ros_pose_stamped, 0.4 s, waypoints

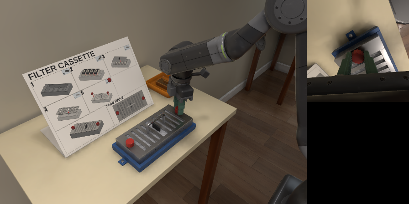R 569 -34 921, 1 0 -100, -88 47 0, 25. Base. Camera 155 560 1496, 54 -59 -60, -74 -67 0
pose: {position: {x: 0.5693, y: -0.0338, z: 0.9209}, orientation: {x: -0.514, y: 0.858, z: -0.001, w: 0.004}}
gripper: {position: 0.0254}
base: {forward: 0.0000, left: 0.0000, turn_left: 0.000}

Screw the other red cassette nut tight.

pose: {position: {x: 0.5696, y: -0.0337, z: 0.9203}, orientation: {x: -0.630, y: 0.776, z: 0.000, w: 0.002}}
gripper: {position: 0.0404}
base: {forward: -0.0003, left: 0.0002, turn_left: 0.000}
